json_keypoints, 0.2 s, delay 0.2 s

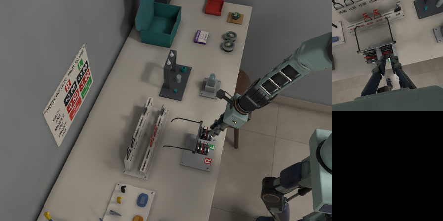R 438 -100 138, 41 -4 -91, -9 -100 0, 17. Camera 489 653 1247, 10 -59 -80, -98 -18 0
{"arm": {"points": [389.2, -95.4, 247.3, 439.6, -81.2, 137.7, 436.2, -118.2, 137.6]}}

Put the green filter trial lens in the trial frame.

{"arm": {"points": [389.2, -95.6, 241.1, 439.4, -84.0, 131.6, 436.5, -115.6, 131.6]}}
